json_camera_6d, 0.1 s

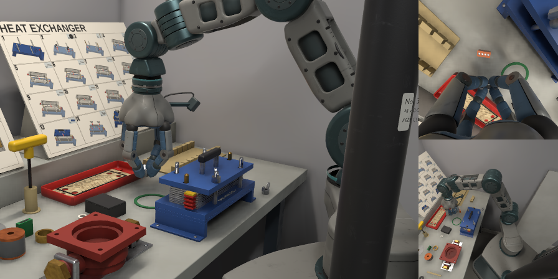R -132 59 994, -5 96 26, -50 20 -85, 11, tips 0 -14 157, 15 0 156, 0 16 157, -15 0 157. Base. Camera 369, 5 -96 -26
{"arm": {"position": [-0.132, 0.059, 0.994], "rotation": [0.867, 0.174, -0.467, -0.495, 0.201, -0.845], "gripper": 0.011, "thumb": [0.000, -0.014, 0.157], "index": [0.015, 0.000, 0.156], "middle": [0.000, 0.016, 0.157], "ring": [-0.015, 0.000, 0.157]}, "base": [0.000, 0.000, 0.000]}

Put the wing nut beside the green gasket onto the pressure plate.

{"arm": {"position": [-0.130, 0.037, 0.988], "rotation": [0.871, 0.173, -0.459, -0.488, 0.202, -0.849], "gripper": 0.000, "thumb": [0.000, -0.007, 0.154], "index": [0.005, 0.000, 0.151], "middle": [0.000, 0.004, 0.151], "ring": [-0.004, 0.000, 0.152]}, "base": [0.000, 0.000, 0.000]}
